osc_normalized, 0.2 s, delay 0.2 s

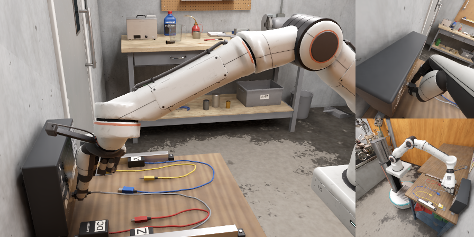R 841 -61 62, 32 1 -95, 4 -100 1, 4, tips 20 48 177, 23 82 179, 9 64 89, -15 61 79, -31 59 72. Base. Camera 709 646 547, -14 -91 -40, -99 16 0

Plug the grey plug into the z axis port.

[-0.002, -0.002, 0.000, 0.000, 0.000, 0.000, 0.86, 0.000, -0.020, -0.002, -0.004, 0.030, -0.001, 0.000, -0.003, 0.006, 0.000, 0.000, 0.000, -0.002, -0.003, 0.006, 0.000, 0.000, 0.000]
